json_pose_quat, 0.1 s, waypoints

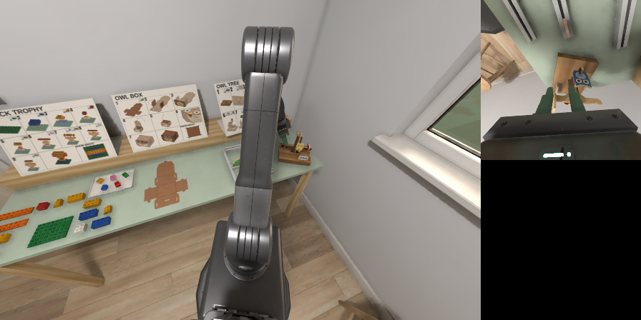R 580 -158 167, 7 -39 -92, 98 18 0, 30. Base. Camera -89 8 711, 68 7 -73, 10 -100 0
{"arm": {"position": [0.580, -0.158, 0.167], "rotation": [0.152, 0.627, 0.753, -0.130], "gripper": 0.030}, "base": [0.000, 0.000, 0.000]}

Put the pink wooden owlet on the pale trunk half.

{"arm": {"position": [0.589, -0.088, 0.116], "rotation": [0.172, 0.538, 0.818, -0.112]}, "base": [0.000, 0.001, 0.000]}
